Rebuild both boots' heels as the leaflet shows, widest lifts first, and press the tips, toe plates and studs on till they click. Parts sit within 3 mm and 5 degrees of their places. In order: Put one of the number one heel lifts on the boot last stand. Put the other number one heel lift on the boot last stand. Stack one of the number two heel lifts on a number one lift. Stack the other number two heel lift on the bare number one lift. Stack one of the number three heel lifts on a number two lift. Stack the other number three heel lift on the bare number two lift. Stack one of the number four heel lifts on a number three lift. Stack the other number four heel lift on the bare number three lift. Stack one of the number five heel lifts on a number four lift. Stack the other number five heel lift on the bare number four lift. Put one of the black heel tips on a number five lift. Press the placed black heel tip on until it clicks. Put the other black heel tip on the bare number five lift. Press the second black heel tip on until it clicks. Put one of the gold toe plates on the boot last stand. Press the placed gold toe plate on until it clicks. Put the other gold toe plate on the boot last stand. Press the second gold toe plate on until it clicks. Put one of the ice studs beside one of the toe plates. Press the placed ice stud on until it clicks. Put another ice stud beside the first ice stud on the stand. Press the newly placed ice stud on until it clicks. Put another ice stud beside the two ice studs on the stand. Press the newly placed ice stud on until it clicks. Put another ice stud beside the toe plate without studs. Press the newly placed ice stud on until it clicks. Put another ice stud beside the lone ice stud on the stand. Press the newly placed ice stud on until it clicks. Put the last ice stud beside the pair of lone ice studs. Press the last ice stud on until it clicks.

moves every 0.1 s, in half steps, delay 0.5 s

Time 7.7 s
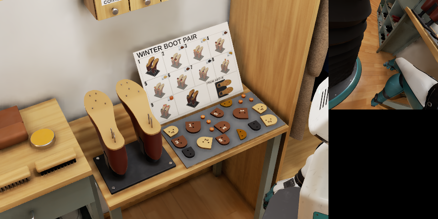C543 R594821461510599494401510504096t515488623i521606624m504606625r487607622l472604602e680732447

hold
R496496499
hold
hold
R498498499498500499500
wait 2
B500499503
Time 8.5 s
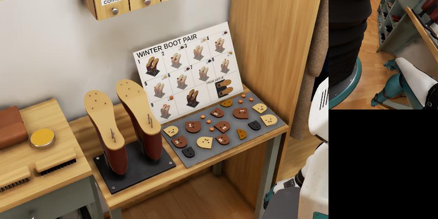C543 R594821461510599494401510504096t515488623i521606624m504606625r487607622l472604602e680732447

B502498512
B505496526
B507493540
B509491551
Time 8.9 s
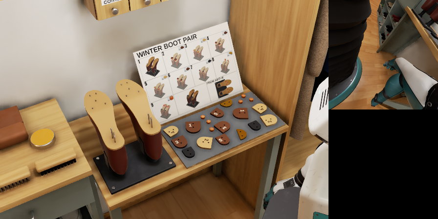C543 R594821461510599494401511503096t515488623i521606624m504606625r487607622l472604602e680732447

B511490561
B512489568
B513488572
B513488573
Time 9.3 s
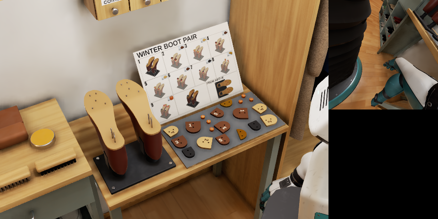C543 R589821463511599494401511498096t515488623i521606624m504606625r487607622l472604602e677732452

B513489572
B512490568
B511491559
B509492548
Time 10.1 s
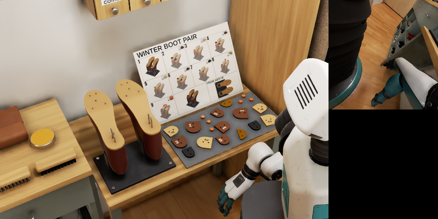C543 R553821466512599499409511460096t515488623i521606624m504606625r487607622l472604602e639732490

hold
hold
hold
R498498499
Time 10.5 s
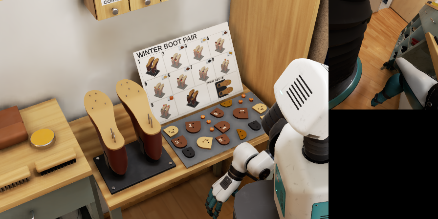C543 R544821465513599500413511451096t515488623i521606624m504606625r487607622l472604602e625732498

R498492499e498494503
R497480498e500486503
R497468498e503476500
R497458498e504468498
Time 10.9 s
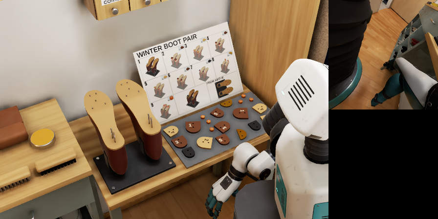C543 R544821465512599500413511451096t515488623i521606624m504606625r487607622l472604602e625732498

R498450499e504460501
R498442499e503450510
R501440498500500500500e502446514
R500446497e502452507
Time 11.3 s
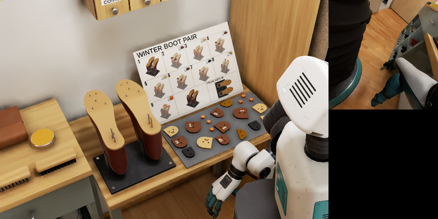C543 R544819465512599500413511451096t515488623i521606624m504606625r487607622l472604602e625730498

R498452499e504460501
R497454498e504462498
R497452498e503460500
R498452499e503458500
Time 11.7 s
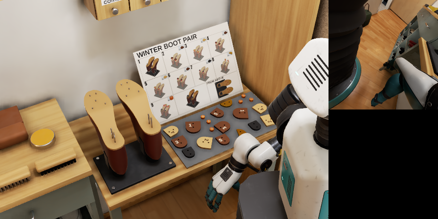C543 R544808465512599500413510451096t515488623i521606624m504606625r487607622l472604602e626723498

R498452499e503456500
R500452497e504456498
R500452497e503458500
R500454497e502456501
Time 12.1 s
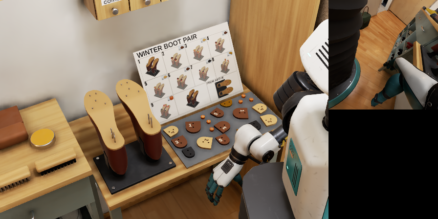C543 R544798465512599500413510451096t515488623i521606624m504606625r487607622l472604602e627714499

R498454499e502458501
R498454499e500456500
R500452497e502454501
R500454497e502456501
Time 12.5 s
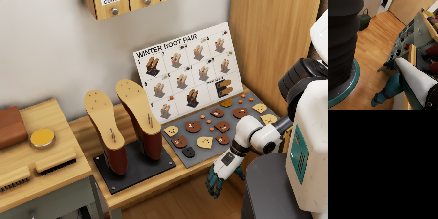C543 R544789465512599500413510451096t515488623i521606624m504606625r487607622l472604602e628706498

R500456497e500456503
R498456499e499456504
R498462499e500462497
R498472499e502472488
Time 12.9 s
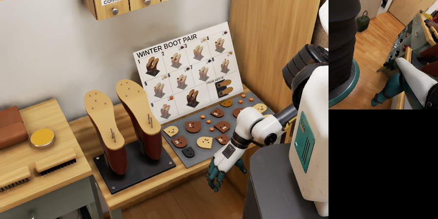C543 R544780465512599500413510451096t515488623i521606624m504606625r487607622l472604602e628698497

R500484497
hold
hold
R497496498
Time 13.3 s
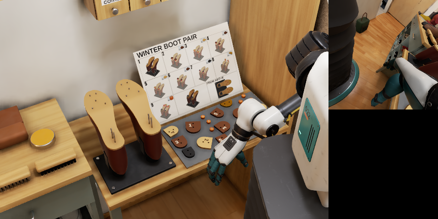C543 R544770465512599500413510451096t515488623i521606624m504606625r487607622l472604602e629688497

hold
hold
hold
Rr500499500
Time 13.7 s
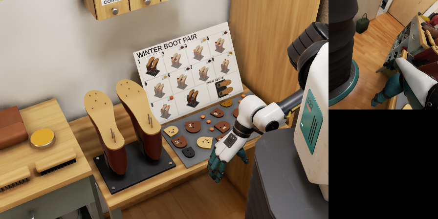C543 R544769465512599500413510451096t515488623i521606624m504606625r487607622l472604602e629686495

Ri501500500m501500500r500480501l501492504
Ri502500500m502500500r501448487l503463506
Rr502436457l507439486
Ri502500500r502456447l507444457
Rr502484459l505471452
Rr501498485l501495470
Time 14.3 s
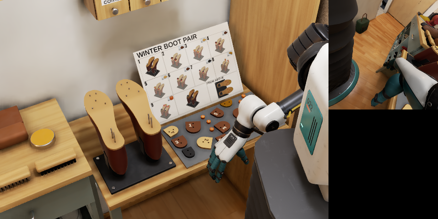C543 R544769465512599500413510451096t515488623i521606624m504606625r487607622l472604602e629686495

Rr500500498l500501493
R496498499t500505501i500493501m500494500r500500497l500501497
R489498507501504498500t500512501i500486501m500488500
R481500521502510501500t500512501m500488500
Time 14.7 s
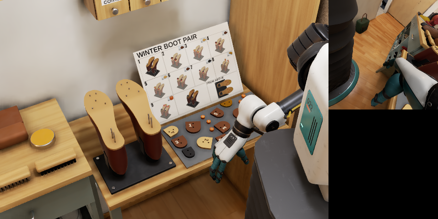C543 R544769465512599500413510451096t515488623i523605624m506606625r489540577l480539579e629686495

R467508545503520502500t500506500i500496500m500495500
R455518566505530504500t500505500i500498500m500495500
R443526585503540505500t500508501i500496500r500500499
R438528597505546507500t500503500i500498500
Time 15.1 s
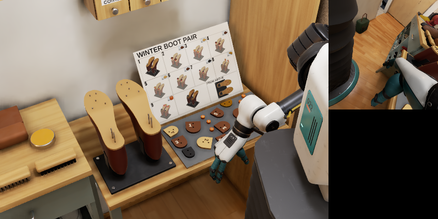C543 R544769465512599500413510451096t515490624i524601625m506603625r490540568l479539561e629686496

R441528606505550507500t500509500i500497500m500496500
R444526609507552508500t500498500i500502500m501500500
R450522614507556508500t500497500i500501500
R456518616505560507500m500501500
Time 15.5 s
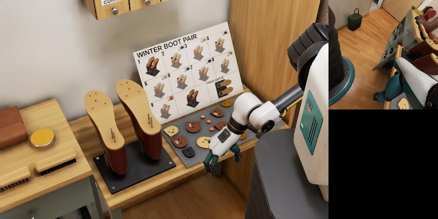C543 R537771476510599500406510466077t515501624i524592626m506593625r490540566l479539559e622685502

R464512619504566508500
R470508622504568508500
R479502613503566505500
R487498600503562502500
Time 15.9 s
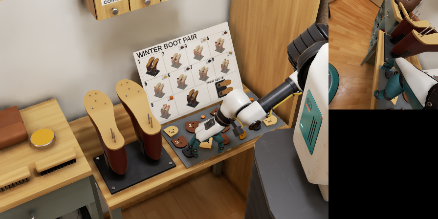C543 R525777497506600500400506500069t515506625i524590626m506590625r490540566l479539559e615688504

R494496575503550500500
R497500552503538500500
R499508527
R500514510500508500500
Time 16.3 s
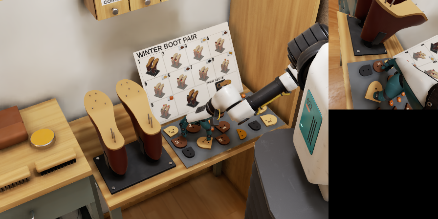C543 R519780519501600499408502538073t515503625i524591626m506591625r490540566l479539559e610690505

R500512500
R500506497
hold
hold
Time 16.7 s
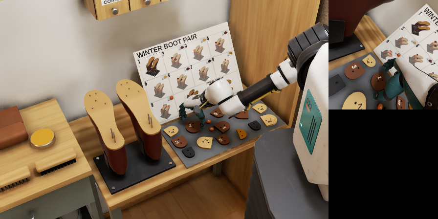C543 R517780536500600500428500569073t515503625i524591626m506591625r490540566l479539559e604693506

R498482499500504500500
R500466497500510500500
R508458499503530500500
R523462500501548498500
